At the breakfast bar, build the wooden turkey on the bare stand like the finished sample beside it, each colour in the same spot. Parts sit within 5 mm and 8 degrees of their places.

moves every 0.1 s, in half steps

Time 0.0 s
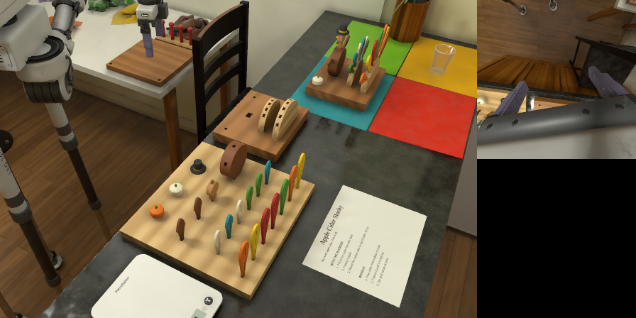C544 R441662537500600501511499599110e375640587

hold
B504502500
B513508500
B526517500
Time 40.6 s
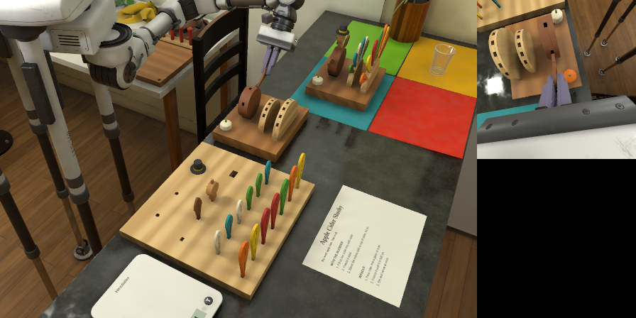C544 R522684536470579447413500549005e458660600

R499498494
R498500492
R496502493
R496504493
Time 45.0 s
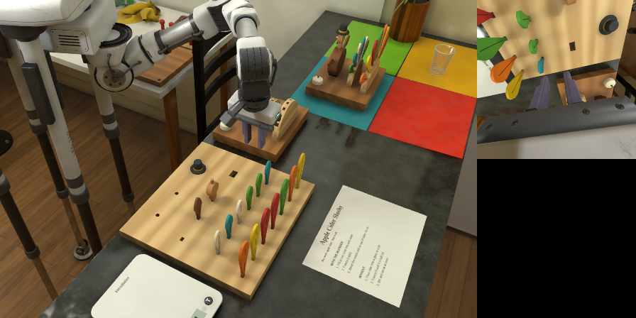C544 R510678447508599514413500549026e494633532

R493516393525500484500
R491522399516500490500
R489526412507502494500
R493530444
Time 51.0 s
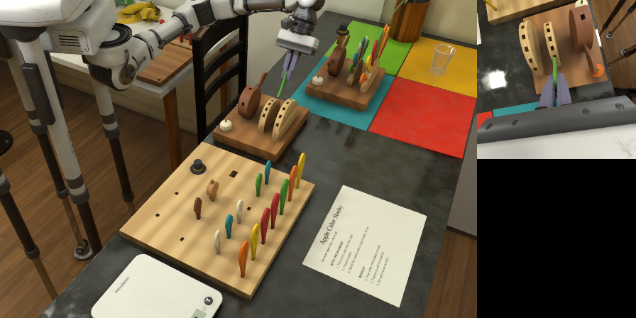C544 R536682527474583452413501549005e472660590

R497506495
R496506493
R496506493
R496508493
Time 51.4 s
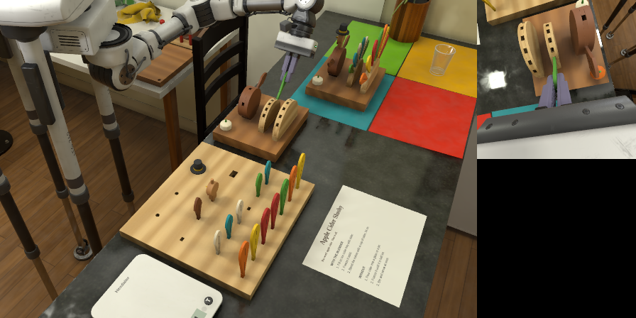C544 R535683525474583451413501549005e472660590

R496508493
R496506493
R496506493
R496506493
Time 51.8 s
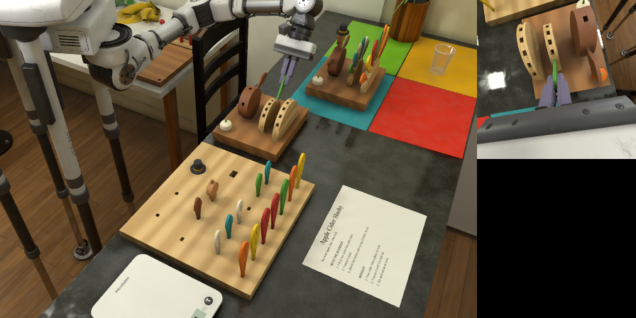C544 R534685524474583452413501549005e472661590

R496508493
R496508493
R496508493
R497504495
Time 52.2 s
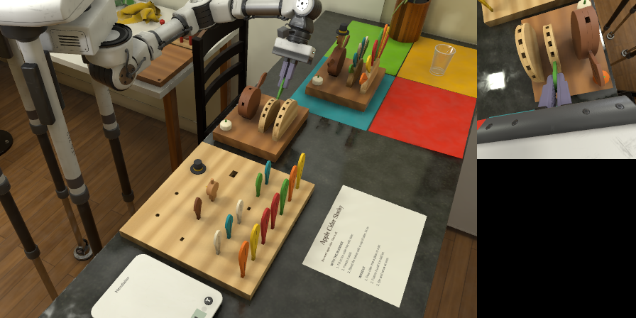C544 R534686522474583452413501549005e472662591

hold
hold
R498502499500500500517
hold
hold
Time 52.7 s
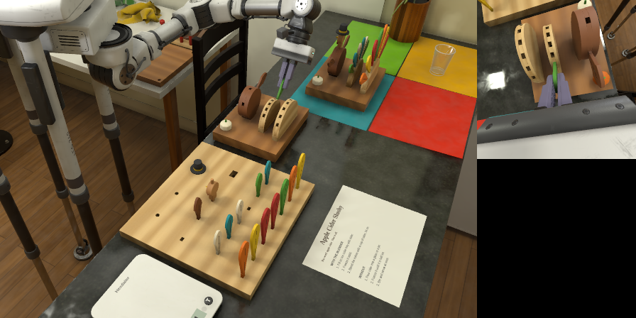C544 R533686522474584452413501549013e471662591

hold
hold
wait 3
R502486500
R499472494
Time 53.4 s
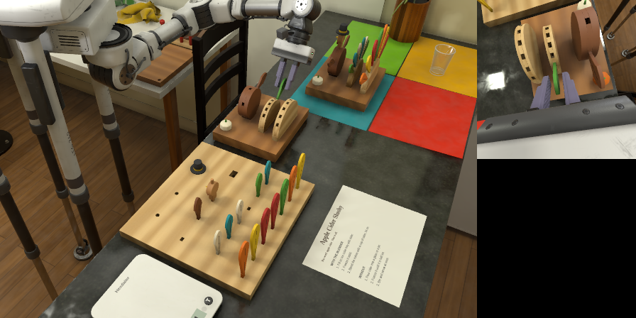C544 R533686522474583451413501549022e471662591

R488460466
R475458436500500500504
R464464410
R461474398
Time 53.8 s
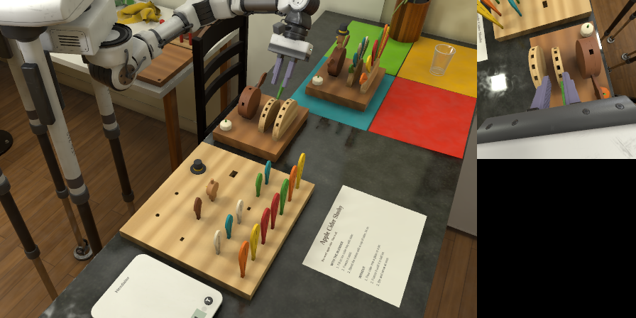C544 R529678510474583452413501549023e473658588

R463484394506500499500e524468470
R464488393511500495500e528458461
R464492393515500492500e530450452
R467496395516500490500
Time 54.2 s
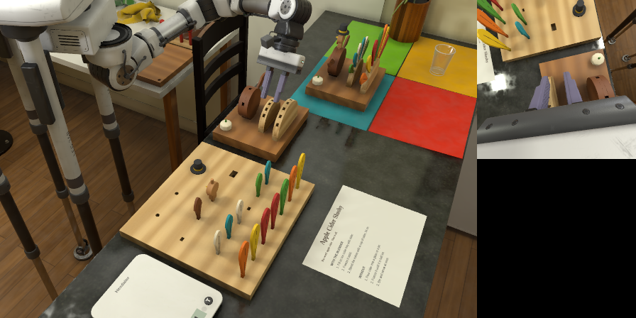C544 R520675488476588458413500549026e479650580

R469500396520500489500
R469502396522500489500
R469502394522500487500e545472411
R469504394523500486500e554498399
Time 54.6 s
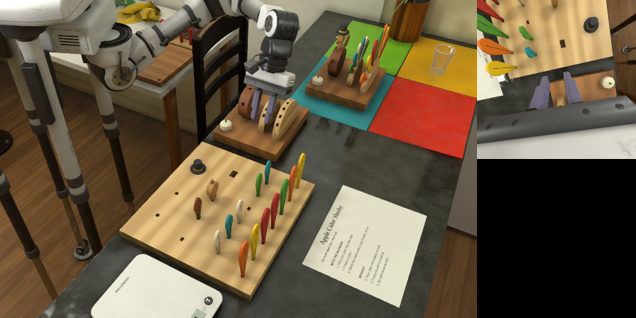C544 R514675466484595472413500549026e487640564

R471506396523500486500e549494388
R471506396523500486500e541492379
R469506396523500486500e529484372
R469508396524500488500
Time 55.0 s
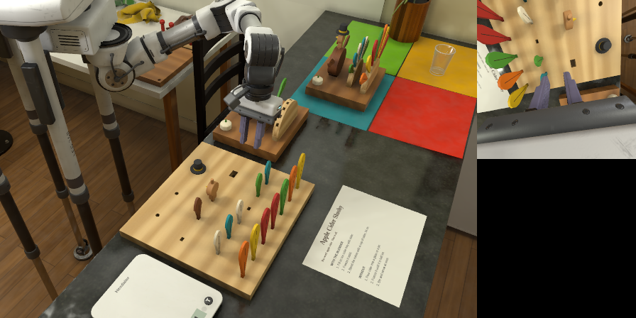C544 R507676445494599488413500549026e495639538

R471508396524498488500
R471508396522500487500
R469508394518500488500
R469510394516500490500
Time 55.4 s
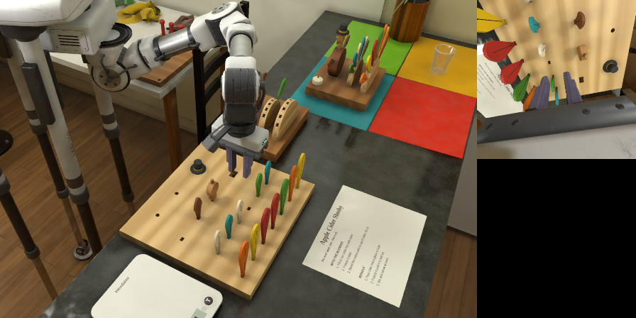C544 R500678423503600504413500549026e494633509

R467512395513500493500
R467514395509500494500
R466518401505500497500
R470524415
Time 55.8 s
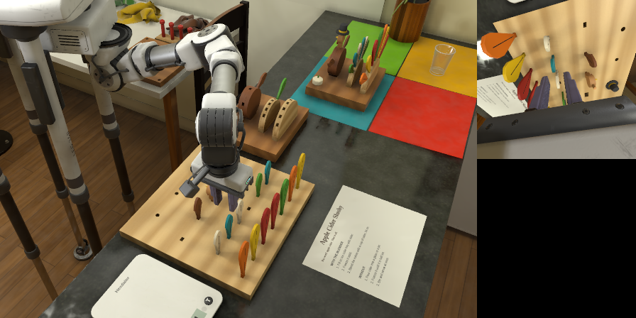C544 R493681401506599512412500548026e486636483

R480528443
R491526471
R498516490
hold
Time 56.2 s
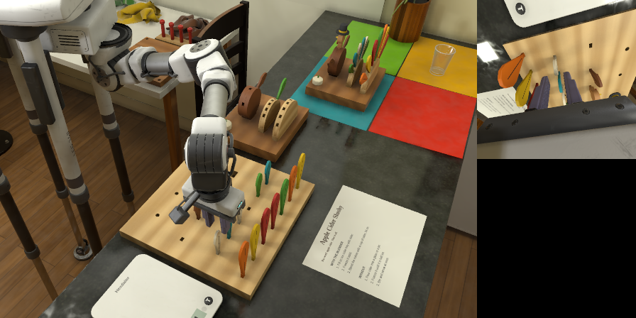C544 R490685393506599512412500548026e483639476

hold
hold
R500512500
R500524500
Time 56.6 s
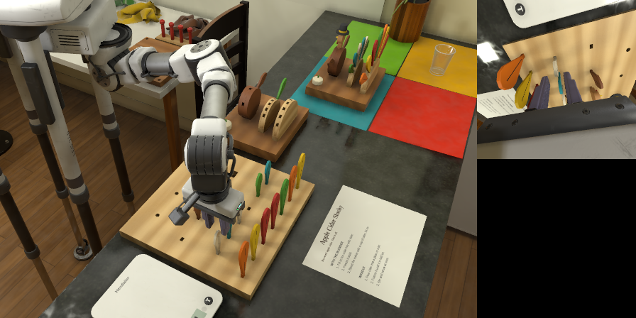C544 R490687393507599512412500548026e483640476

R500538500500502498500
R500544500
R498540500
R500528500
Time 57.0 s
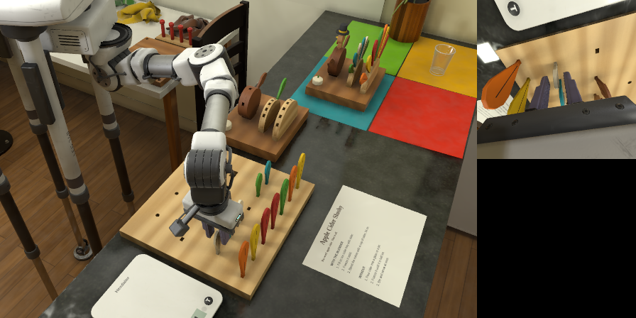C544 R490695393508599511413501549026e485643476

R500514500
hold
R498500500
R498500500500500500474
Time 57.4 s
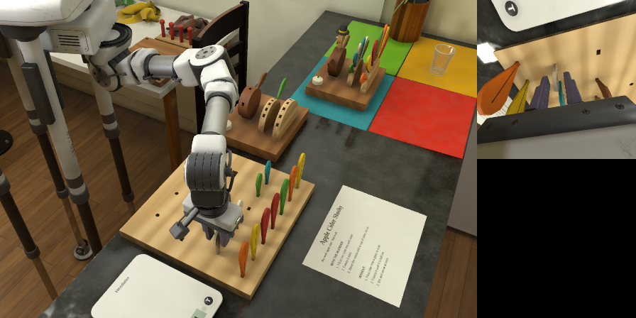C544 R490696393508599511413501549026e485644477

hold
hold
hold
hold
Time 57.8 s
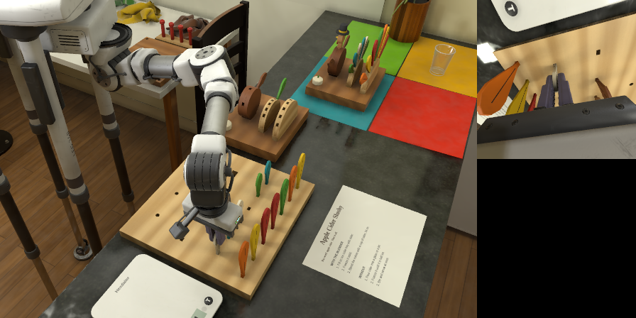C544 R490696393508599511413501549005e485644477

hold
hold
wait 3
R500486500
R500470502
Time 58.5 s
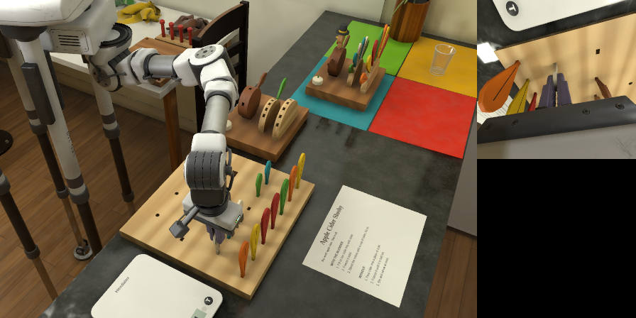C544 R490694393508599511413501549005e485643477

R497456513
R493450530498500500500
R492448562495500503500
R494450586493500506500
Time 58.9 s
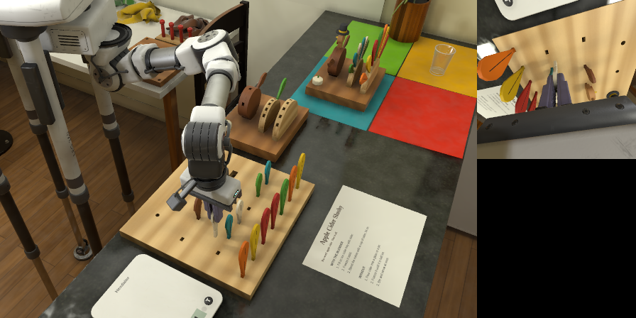C544 R489684402507599509413502549005e487638484

R501456600491498506500
R506462603491498506500e536498617
R515468605491500506500e532512620
R523472606490500509500e522512620
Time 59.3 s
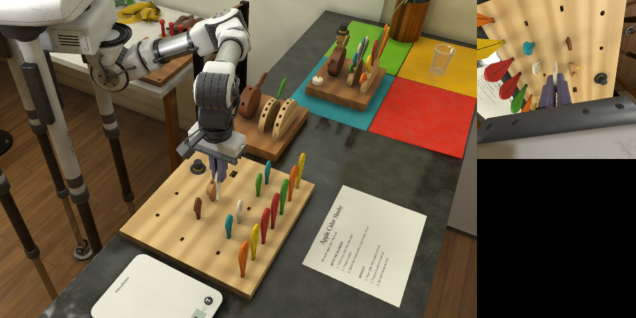C544 R491677423503600502413502549005e494635508

R529474604488500509500e513510622
R533476603488500509500e508518619
R537478602487500507500e501520615
R542482601487500507500
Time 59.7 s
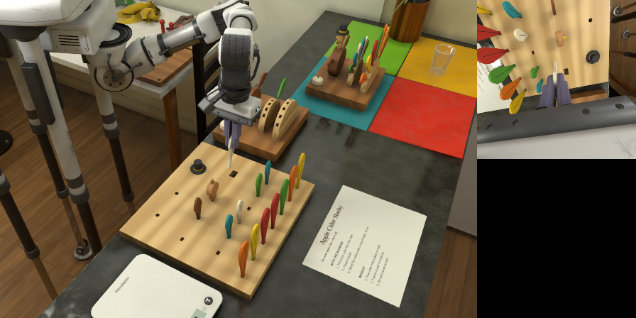C544 R498672445497600492413502549005e496638533

R544484600488500509500e482518607
R546484598488500509500e476518600
R547486596487500507500
R549488595487500507500
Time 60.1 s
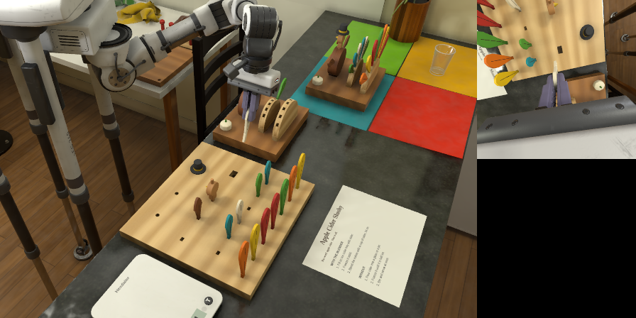C544 R508669465491598483413501549005e492643555

R552492597487500507500
R552492597487498507500e470524571
R552494597489500507500e466514564
R552494597489500507500e460496557
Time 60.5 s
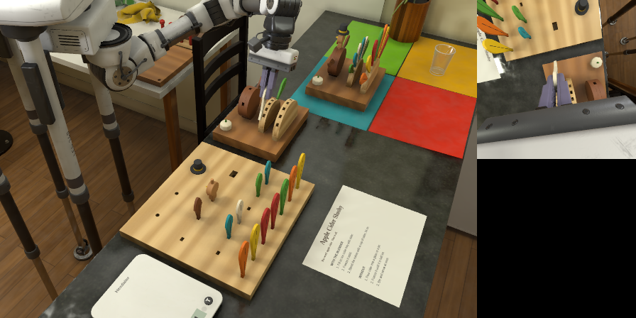C544 R519667485486596474413501549005e486649570

R550498597491500506500e463500550
R548500600491500504500e464496546
R542506601493500504500e463494542
R539510602497500503500e466498537
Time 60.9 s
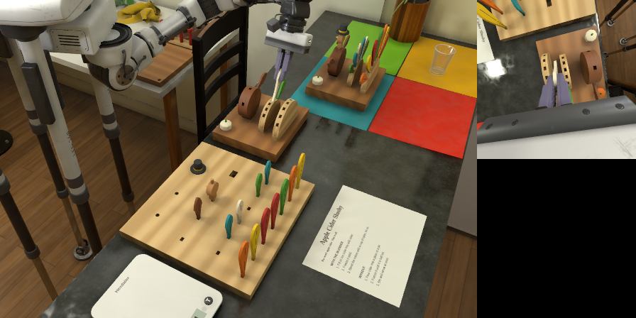C544 R529668506483593468413501549005e478648580

R526518594499500502500e465494533
R516526578e466494531
R505530548
R498526519
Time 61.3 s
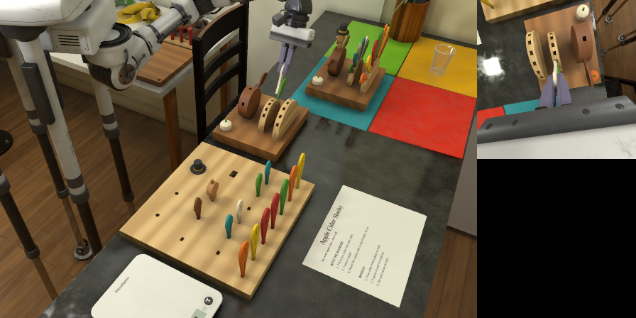C544 R532673520482593467413500549005e472648586

R496518501
hold
hold
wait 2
R500502500
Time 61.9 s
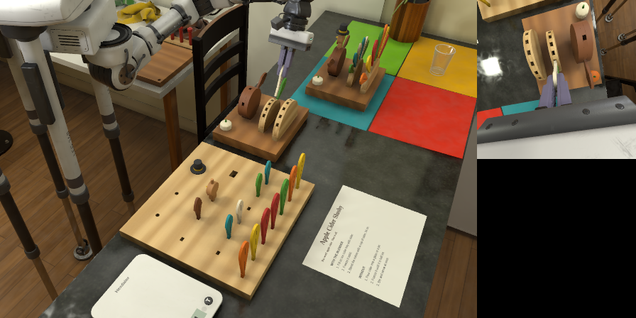C544 R532674519482593468413500549005e472649587

R500506498
R499510496
R499510494
R497508495
